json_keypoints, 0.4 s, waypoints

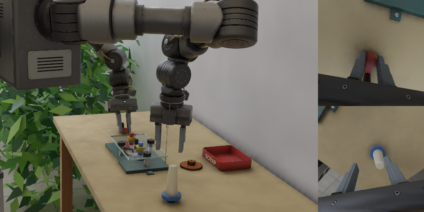R 351 -291 153, 0 0 -100, 69 -72 0, 54. L 529 249 19, -11 -42 -90, -97 24 0, 24. Base. Camera -437 -1348 627, 56 79 -26, 82 -56 5
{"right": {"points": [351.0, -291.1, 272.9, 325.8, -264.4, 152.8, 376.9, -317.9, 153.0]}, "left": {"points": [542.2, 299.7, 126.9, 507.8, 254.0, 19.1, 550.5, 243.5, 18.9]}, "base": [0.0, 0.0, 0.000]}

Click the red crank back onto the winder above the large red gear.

{"right": {"points": [342.5, -323.2, 266.2, 306.7, -314.4, 146.2, 378.3, -333.0, 146.3]}, "left": {"points": [542.2, 300.1, 127.1, 519.6, 251.6, 19.2, 539.0, 246.7, 19.2]}}
